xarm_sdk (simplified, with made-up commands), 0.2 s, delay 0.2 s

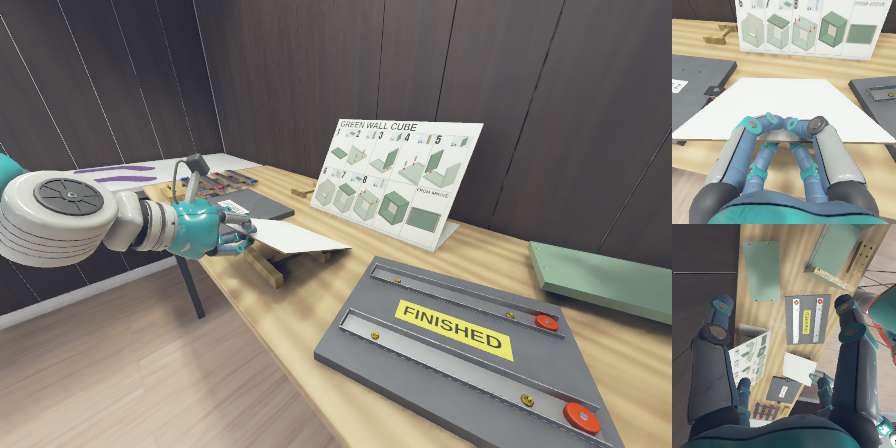R 309 -454 529, 0 0 -100, 0 100 0, 126, tips 0 -73 123, 72 0 123, 0 72 123, -72 0 123. L 543 35 100, 59 -67 -46, -33 -71 62, 0, tips 0 7 122, 8 0 122, 0 -7 122, -7 0 122. Base. Head -15 26. Camera 165 -24 290, 87 -23 -45, -26 -97 0
right.set_servo_cartesian([308.6, -454.1, 529.1, -180.0, -0.1, -180.0])
right.set_gripper_position(850)
right.move_thumb(0.0, -72.6, 123.2)
right.move_index(72.4, 0.0, 123.3)
right.move_middle(0.0, 72.4, 123.3)
right.move_ring(-72.5, 0.0, 123.2)
left.set_servo_cartesian([543.3, 34.7, 100.0, 126.6, -39.4, 16.0])
left.set_gripper_position(2)
left.move_thumb(0.0, 6.6, 121.5)
left.move_index(8.1, 0.0, 122.0)
left.move_middle(0.0, -7.1, 121.8)
left.move_ring(-7.3, 0.0, 122.3)
base.move(0.0, 0.0, 0.0)
head.move(-14.9, 26.4)

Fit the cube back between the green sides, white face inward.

right.set_servo_cartesian([308.2, -454.1, 529.6, -180.0, -0.1, -180.0])
right.move_index(72.3, 0.0, 123.3)
right.move_middle(0.0, 72.3, 123.3)
right.move_ring(-72.3, 0.0, 123.3)
left.set_servo_cartesian([544.7, 32.2, 157.8, 126.8, -39.2, 15.9])
left.set_gripper_position(0)
left.move_thumb(0.0, -15.3, 104.8)
left.move_index(-22.9, 0.0, 93.0)
left.move_middle(0.0, 24.2, 94.3)
left.move_ring(24.7, 0.0, 93.3)
